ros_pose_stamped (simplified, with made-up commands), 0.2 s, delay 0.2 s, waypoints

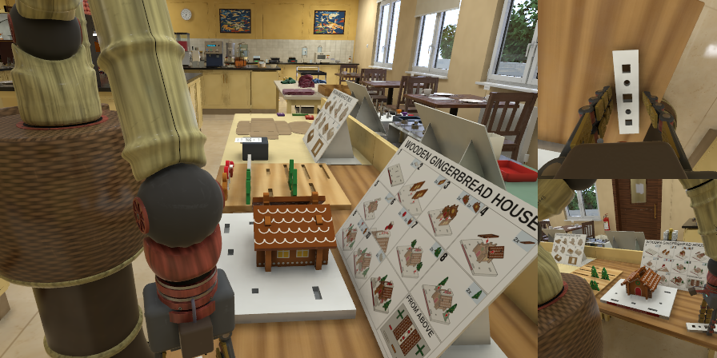R 470 -423 25, 0 1 -100, -88 -48 0, 55. Base. Camera 594 -718 445, -12 93 -35, 99 13 1
pose: {position: {x: 0.4700, y: -0.4227, z: 0.0253}, orientation: {x: -0.860, y: 0.510, z: 0.004, w: 0.004}}
gripper: {position: 0.0555}
base: {forward: 0.0000, left: 0.0000, turn_left: 0.000}

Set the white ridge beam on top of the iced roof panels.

pose: {position: {x: 0.4703, y: -0.4232, z: 0.0219}, orientation: {x: -0.861, y: 0.508, z: 0.005, w: 0.002}}
gripper: {position: 0.0295}
base: {forward: -0.0002, left: 0.0006, turn_left: 0.000}
